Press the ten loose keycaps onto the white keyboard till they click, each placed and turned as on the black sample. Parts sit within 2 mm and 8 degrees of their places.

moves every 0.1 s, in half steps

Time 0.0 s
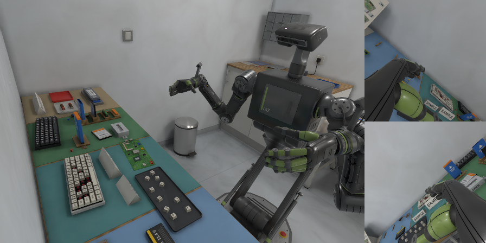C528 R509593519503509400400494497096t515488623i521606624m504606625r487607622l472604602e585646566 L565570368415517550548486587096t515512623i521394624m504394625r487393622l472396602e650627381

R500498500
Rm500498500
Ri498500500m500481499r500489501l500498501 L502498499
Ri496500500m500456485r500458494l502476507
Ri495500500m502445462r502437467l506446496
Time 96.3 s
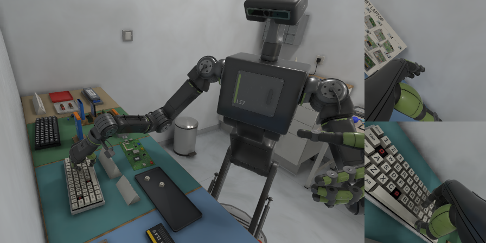C528 R416645422492593537413511452017t515524625i515568625m507544575r490540566l478539560e485617475 L558548323404517522520486597096t515512623i521394624m504394625r487393622l472396602e635605361

R501530504
R502538506
R505536506
Ri500505501
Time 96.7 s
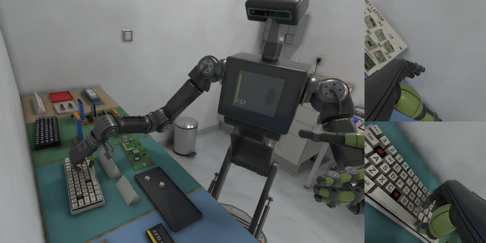C528 R415646422489593536413508452016t515524625i515565624m507544575r490540566l478539560e485617475 L559548323404517522520486597096t515512623i521394624m504394625r487393622l472396602e635605361

Ri500506502
Ri500507502
R508530507i500508502
R509506505i500509502
R511478504504496492500
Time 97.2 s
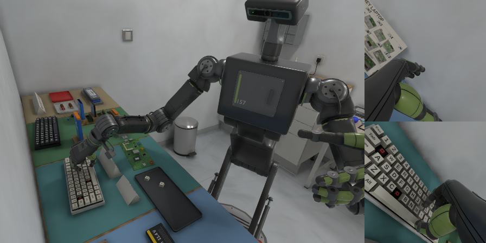C528 R416645422491593537413511452019t515524625i515571625m507544575r490540566l478539560e485617475 L558548323404517522520486597096t515512623i521394624m504394625r487393622l472396602e635606361

R519462495502482496500i501506502
R533456487500464500500i500499500
R556460481500446503500i500496499
R571464477498434504500i500495499
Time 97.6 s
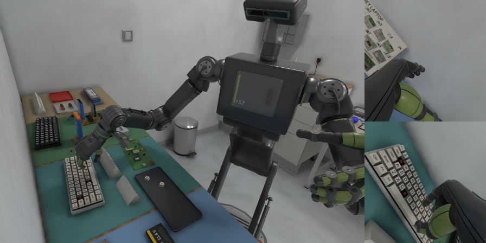C528 R424637418479592532433510427019t515524625i515571626m507544575r490540566l478539560e485617480 L558548323404518522520486597096t515512623i521394624m504394625r487393622l472396602e635605361

R584474474497426502500
R590486475496422501500
R595500478496420501500
R597510484494420502500
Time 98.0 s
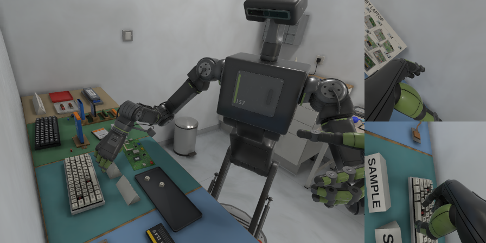C528 R443635412464592513485507401018t515524625i515569626m507544575r490540566l478539560e487618492 L558548323404518522520486597096t515512623i521394624m504394625r487393622l472396602e635605361

R598514488493420501500
R596518492494420499500
R594520496494420499500e501488543
R591524502493422498500e499488534
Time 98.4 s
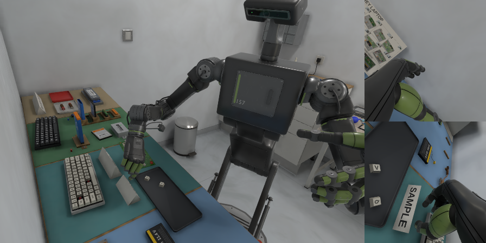C528 R464639409463592486544504410018t515524625i515569626m507544575r490540566l478539560e488616503 L558548323404518522520486597096t515512623i521394624m504394625r487393622l472396602e635605361

R589526509495422497500e497486528
R588528514495422497500e494486518
R581528518495428497500e493490511
R575528520498434497500e494494502
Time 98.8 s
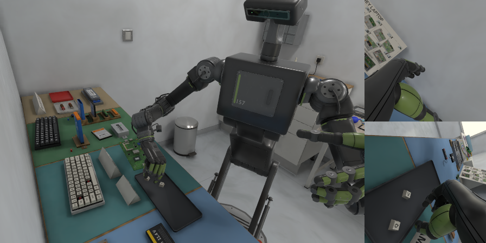C528 R483646411479592466585500448018t515524625i515569626m507544575r490540566l478539560e487613508 L558548323404518522520486597096t515512623i521394624m504394625r487393622l472396602e635606361

R562522520498444497500
R545514518498458497500
R524506511499478498500
R508502504500492500500
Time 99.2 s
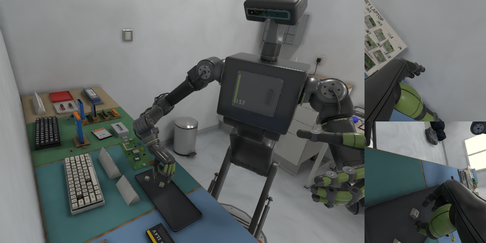C528 R492649414490591461596499472018t515524625i515569626m507544575r490540566l478539560e486612508 L558548323404518522520486597096t515512623i521394624m504394625r487393622l472396602e635605361

hold
hold
R500508500502502499500t501505500i500495500
R500518500
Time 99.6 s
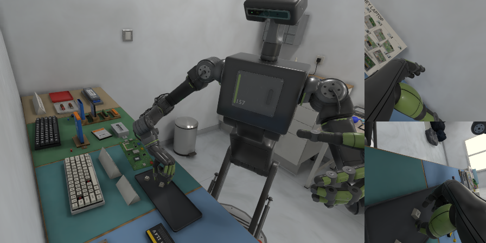C528 R492650413490592462596498472015t515526625i515567626m507544575r490540566l478539560e486613508 L558548323404518522520486597096t515512623i521394624m504394625r487393622l472396602e635605361

R501518502500502500500t500505500i500495500
R501512502t500505500i500494500
Rt500505500i500494500
R501502502t500505500i500494500
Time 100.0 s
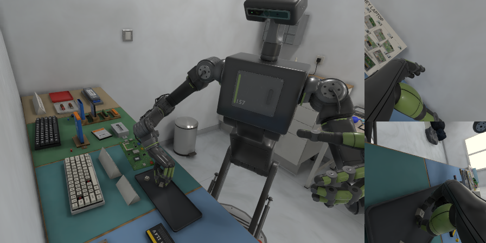C528 R492652413490592461596498471006t514531625i516560626m507544575r490540566l478539560e487613508 L558548323404518522520486597096t515512623i521394624m504394625r487393622l472396602e635605361

Rt501506500i501494500
Rt501506500
Rt502505498i501495498m500500499r500500499
R501500502t502508497i501492497m500500497r500500497l501500497
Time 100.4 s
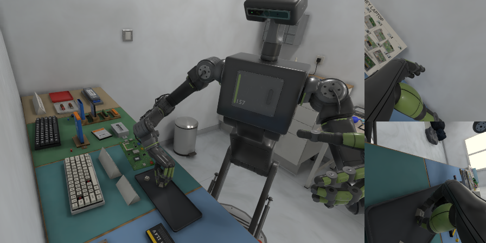C528 R492652413490592461596498471003t514533625i516558626m507544574r490540566l478539560e487613508 L558548323404518522520486597096t515512623i521394624m504394625r487393622l472396602e635605361

R500488503
R497474502500504500500t501509498i501492498m500500497r500500497
R483472495500518500500t501506499i501494499m500500497r500500497l500500497
R467476488500536500500m500500497
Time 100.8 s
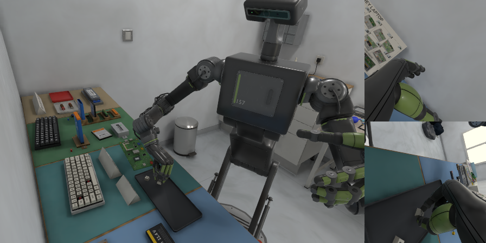C528 R489648413486592463592498462003t514533625i516558626m507544570r490540562l479539556e486612508 L558548323404518522520486597096t515512623i521394624m504394625r487393622l472396602e635605361

R448478483500554500500i501493498m500500497r500501498l500501498
R437474479500566500500e516514500
R430474476500574500500e520522489
R427476476500578500500e521526478
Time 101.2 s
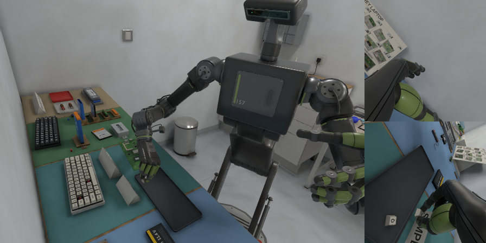C528 R474643408470592475562498421003t515533625i516557626m507544568r490541560l479540554e489615508 L558548323404518522520486597096t515512623i521394624m504394625r487393622l472396602e635606361

R426478477498580501500e522530467
R425482480498580501500t500508498e525534454
R423486484501580502500t500509497i501492497m500500499r500501499e525534439
R423488484501580502500t501510497m500500498r500501498l500501499
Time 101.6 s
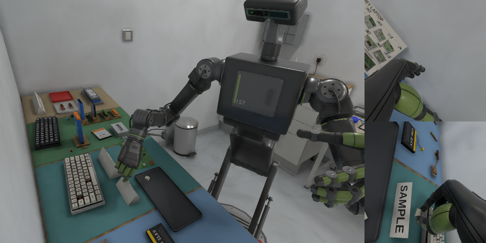C528 R456640405461592496506498400003t514533625i516557626m507544567r490541560l479540554e494622498 L558548323404518522520486597096t515512623i521394624m504394625r487393622l472396602e635605361

R422490486500582503500i501491497
R420494490501582502500m500500498r500501498l500501498
R421498494501580502500
R422502498501580502500
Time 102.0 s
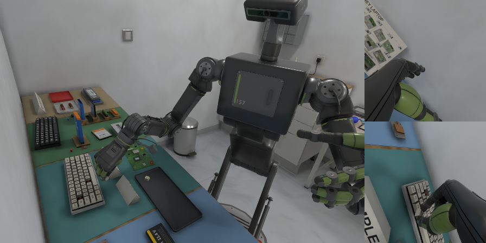C528 R439640404466592520447498415003t514533625i516557626m507544565r490542558l478541552e497626480 L558548323404518522520486597096t515512623i521394624m504394625r487393622l472396602e635605361

R424508504501576502500
R429512508501568502500
R443516512501554502500
R458514515500542503500
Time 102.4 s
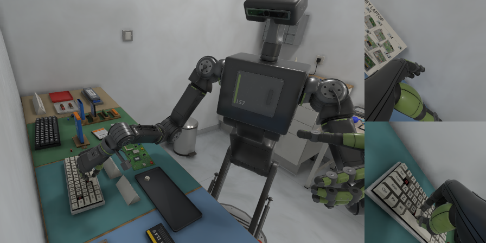C528 R425643406479592533414499449003t514533625i516557626m507544565r490542558l478541552e496623464 L558548323404518522520486597096t515512623i521394624m504394625r487393622l472396602e635605361

R476508512500524503500
Rt501508498i501492497
Rt501506499i501494498r500500501l501499501
Rm500500501r500499501
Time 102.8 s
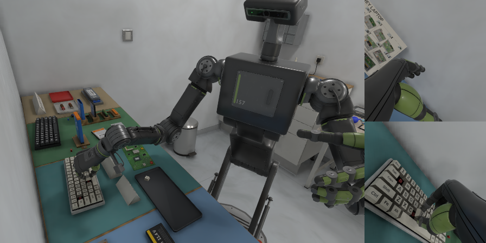C528 R423644407480592534411498455003t514533625i516557626m507544565r490542558l479541553e496622462 L558548323404518522520486597096t515512623i521394624m504394625r487393622l472396602e635605361

Rm500500502r500499502l501499502
R501504502500502500500
R501508502501504502500
R501506502501504502500
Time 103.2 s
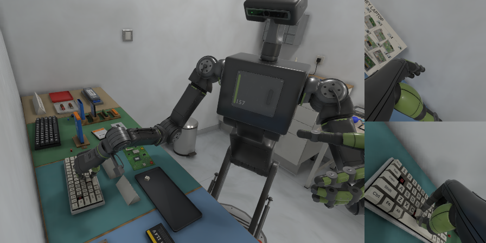C528 R424645407480591535410497457003t514533625i516557626m507544567r490541560l479540554e496622461 L558548323404518522520486597096t515512623i521394624m504394625r487393622l472396602e635605361

R500502503
R500500503
hold
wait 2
R501500502t501504499i501497499
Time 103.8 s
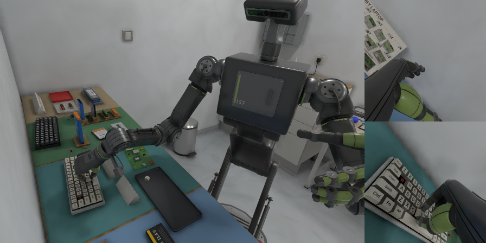C528 R423646407480591536410497457003t514533625i516557626m507544567r490541560l479540554e497622461 L558548323404518522520486597096t515512623i521394624m504394625r487393622l472396602e635605361

Rt501500500i500499500
Rt500498500i500502500
R501496502t500496500i499504500
R501492502t500490499i499511499m500500502r500500502l500500501
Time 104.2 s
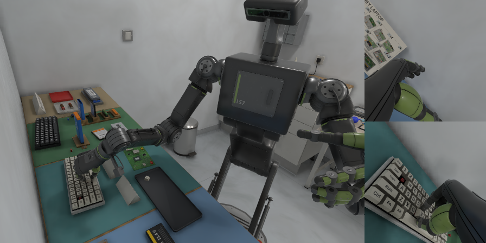C528 R424646407480591536410497457008t514530625i516560626m507544567r490541560l479540554e497622461 L558548323404518522520486597096t515512623i521394624m504394625r487393622l472396602e635605361

R502490503t501492499i499511499m500499503r500499503l500500502
R509490505504496492500t501495500i500507500m500498504r500499504
R517494509506492485500t501500500m500499504r500499503l500500502
R520494512508492484500
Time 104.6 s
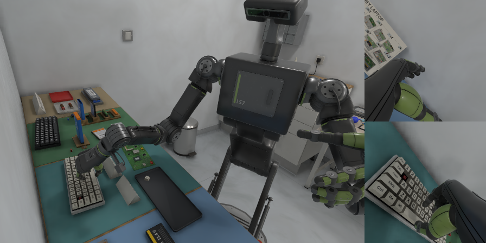C528 R426645409486591538411505454018t515524625i515570626m507543572r490540564l479540557e496622461 L558548323404518522520486597096t515512623i521394624m504394625r487393622l472396602e635605361

R521494514508494484500m499500502r500500502l500500502
R512494508504496489500m499501502
R505496503502498496500
R501498502l500499501
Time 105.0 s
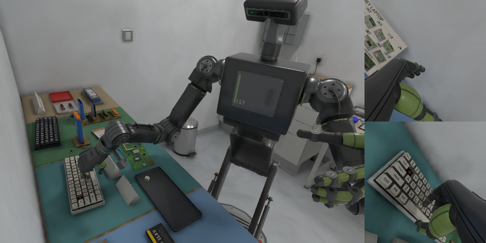C528 R429644410490591540413512452017t515524624i516570626m506544574r490540566l478540558e495621461 L558548323404518522520486597096t515512623i521394624m504394625r487393622l472396602e635605361

hold
R501500502
R501506502
R500514503
R498518501
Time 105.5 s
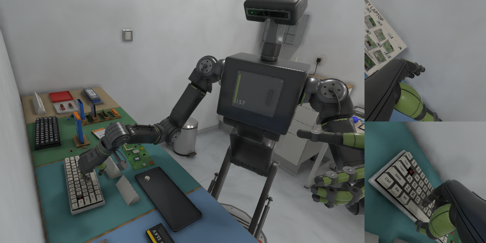C528 R428645410490591540413512452017t515524624i515569625m506544574r490540566l478539559e496622461 L558548323404518522520486597096t515512623i521394624m504394625r487393622l472396602e635605361

R500520503
R501530504
R501536507i500503501
R502536509i500505501
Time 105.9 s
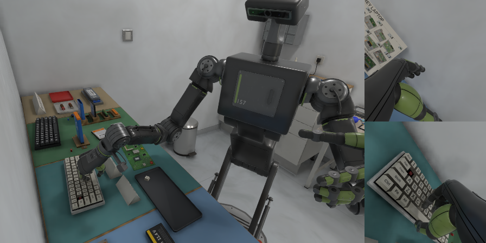C528 R427646409488591539413509452015t515524624i515565624m506544574r490540566l478539559e496622461 L559548323404517522520486597096t515512623i521394624m504394625r487393622l472396602e635605361

R505534509i500507502
Ri500508502
Ri500509503
R505528509i500510503
R506504508i500512503
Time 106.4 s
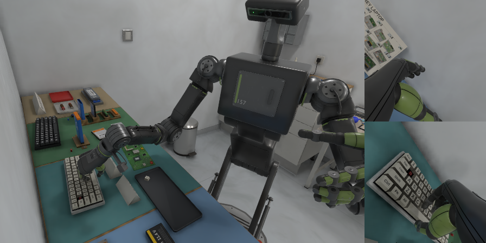C528 R427646409487591539413508451015t515524624i515565624m506544574r490540566l478539559e496622462 L559548323404517522520486597096t515512623i521394624m504394625r487393622l472396602e635605361

R508480504504498492500i500512503
R511472491502482496500i500510502
R518472478500464500500i499500500
R530476473500448503500i500494499
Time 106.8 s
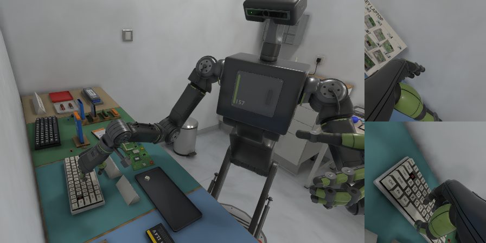C528 R430642407484591538421512440021t515524624i515576627m506544574r490540566l478539559e495622462 L557548323404518522520486597096t515512623i521394624m504394625r487393622l472396602e635605361

R536474474498436504500i500493498
R544474478497426502500
R550476483497422502500
R554478490496422501500
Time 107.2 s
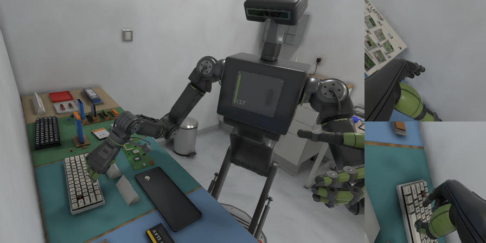C528 R438637401465591523463509408017t515524624i515569625m506544574r490540566l478539559e494623472 L558548323404518522520486597096t515512623i521394624m504394625r487393622l472396602e635605361

R557480495496422501500
R560480498496424501500
R564480500496424498500
R565480502496422498500
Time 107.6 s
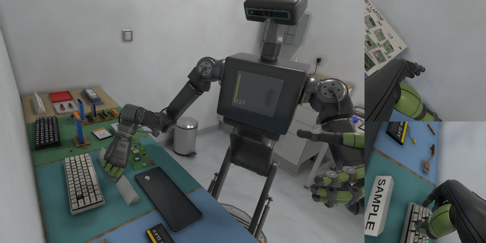C528 R451633399458591497520506402017t515524624i515569625m506544574r490540566l478539559e490621483 L558548323404518522520486597096t515512623i521394624m504394625r487393622l472396602e635605361

R564480503495422497500e480484523
R564482503495422497500e480484511
R564484503498422497500e477482500
R561484503498422497500e474480487
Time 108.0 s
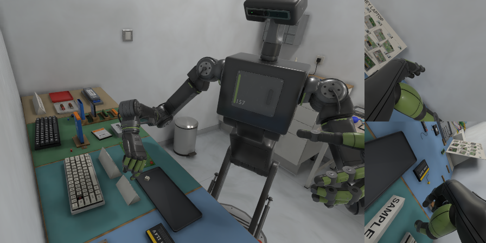C528 R466629398469591472572503430017t515524624i515569625m506544574r490540566l478539559e485617487 L558548323404518522520486597096t515512623i521394624m504394625r487393622l472396602e635605361

R558484499496424495500e476482473
R554484498498426494500e477482462
R547486495499432496500e481482454
R537488496500446497500e480480462
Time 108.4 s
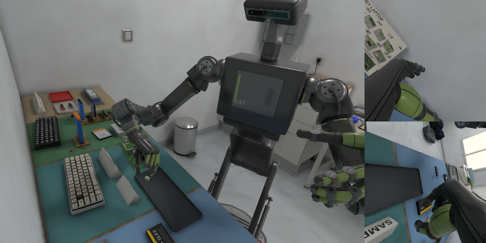C528 R478626396491590458598500479017t515524624i515569625m506544574r490540566l478539559e480613480 L558548323404518522520486597096t515512623i521394624m504394625r487393622l472396602e635605361

R530490496500460497500e474474477
R516494500499478498500e481480489
hold
R501498502500500500500
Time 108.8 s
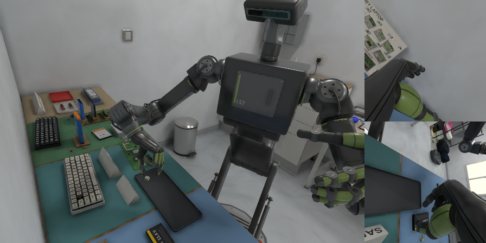C528 R483625395500590457600499498017t515524624i515569625m506544574r490540566l478539559e477610477 L558548323404518522520486597096t515512623i521394624m504394625r487393622l472396602e635605361

R501498502
hold
B498495504
B494485511
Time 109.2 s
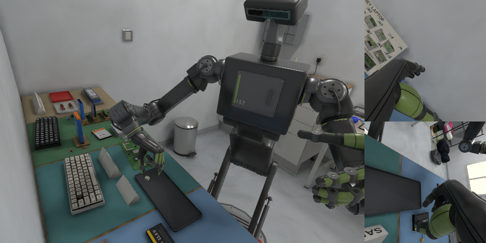C528 R483625395500591458600499498017t515524624i515569625m506544574r490540566l478539559e476610477 L559548323404517521519486597096t515512623i521394624m504394625r487393622l472396602e635605362

B490475519
B486465525
B482457531
B480449537
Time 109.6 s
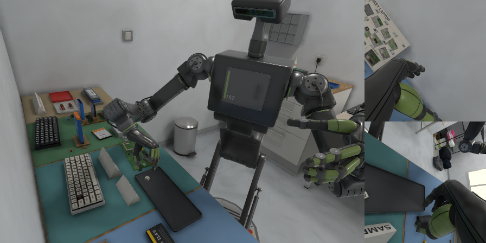C528 R478625402504590458600499507017t515524624i515569625m506544574r490540566l478539559e466610482 L559548337402518513511486598096t515512623i521394624m504394625r487393622l472396602e633605378

B479444541
B477440544
B477440544
B477439545
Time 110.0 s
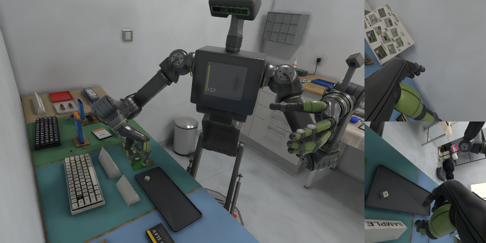C528 R469625410510590458598499520017t515524624i515569625m506544574r490540566l478539559e448610488 L559548356402517500498486599096t515512623i521394624m504394625r487393622l472396602e627605407

B478441543
B479445540
B481451536
B483458531
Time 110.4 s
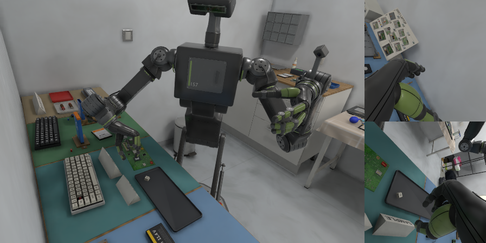C528 R460625416515590460595498532017t515524624i515569625m506544574r490540566l478539559e429610491 L555548374402518488486487598096t515512623i521394624m504394625r487393622l472396602e617605433

B486466526
B490476518
B494485511
hold
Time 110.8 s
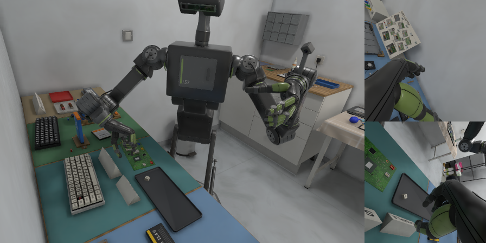C528 R456625418517590461593498536017t515524624i515569625m506544574r490540566l478539559e421610491 L554548381403518483481486597096t515512623i521394624m504394625r487393622l472396602e611606445

hold
R517506502500480500500 B500500500
R529516505500460500500e493478472
R539526507500444500500e485460458
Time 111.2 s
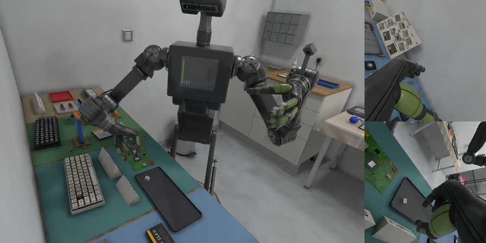C528 R462628418524590465584499554017t515524624i515569625m506544574r490540566l478539559e420608488 L555548380403517483481486597096t515512623i521394624m504394625r487393622l472396602e611605445

R543534509500432500500e496458444
R549540507500430500500e514466435
R551542503500432500500e522466431
R542536505500442500500e521468440
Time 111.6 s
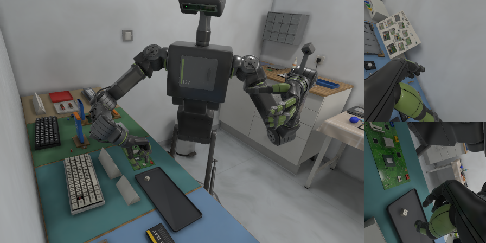C528 R473637420539590482546498589017t515524624i515569625m506544574r490540566l478539559e422600475 L554548380403518483481486597096t515512623i521394624m504394625r487393622l472396602e611606445

R529528505500458500500e519474454
R517516505500478500500e513484474
hold
hold
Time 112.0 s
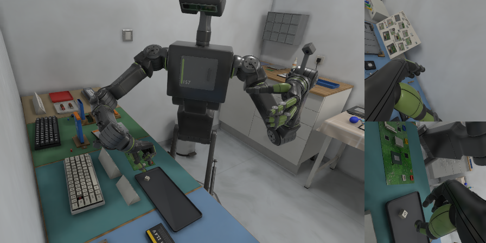C528 R476640420541590488533498594017t515524624i515569625m506544574r490540566l478539559e424596469 L554548380403518483481486597096t515512623i521394624m504394625r487393622l472396602e611605445

R500498503500500500500
R498502501
R500516500
R500530500
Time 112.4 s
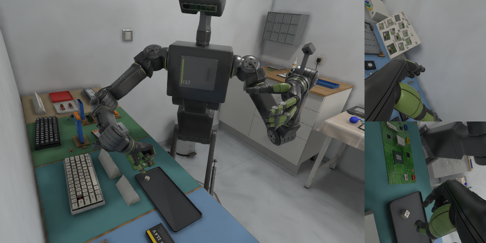C528 R476642420541590488533498594017t515524624i515569625m506544574r490540566l478539559e424597469 L554548380403518483481486597096t515512623i521394624m504394625r487393622l472396602e611605445

R498536501498500501500
R498534501
R500520503
hold
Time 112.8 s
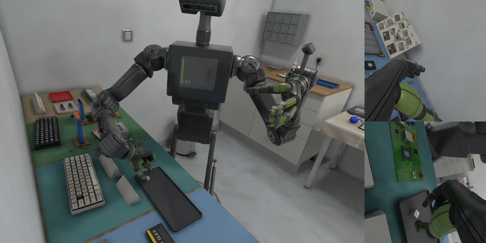C528 R476649420540591487533499594017t515524624i515569625m506544574r490540566l478539559e426599470 L554548380403518483481486597096t515512623i521394624m504394625r487393622l472396602e611605445

hold
R500496500
hold
R498500501t500505500i500496500
R498510501
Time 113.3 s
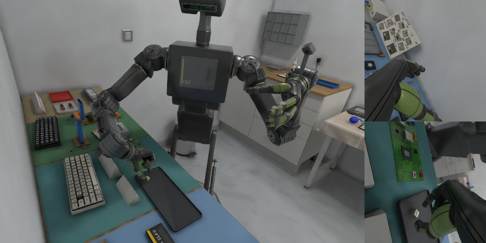C528 R475649420540591487533499594016t515525624i515569625m506544574r490540566l478539559e426599470 L554548380403518483481486597096t515512623i521394624m504394625r487393622l472396602e611605445

R500518503i500496500
R501516502500502500500t500504500i500496500
R500512500t500504500i500496500
Rt500504500i500496500
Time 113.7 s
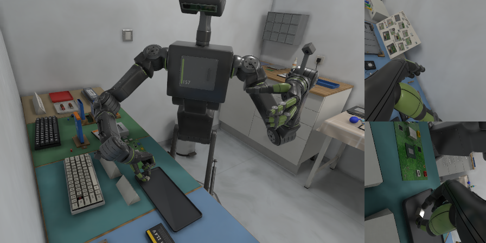C528 R475652420540591487534498594008t515531624i516564625m506544574r490540566l478539559e427600470 L554548380403518483481486597096t515512623i521394624m504394625r487393622l472396602e611605445

Rt500504500i500496500
Rt500505500i500496500
Rt500505500i500495500
Rt501502499i500498499
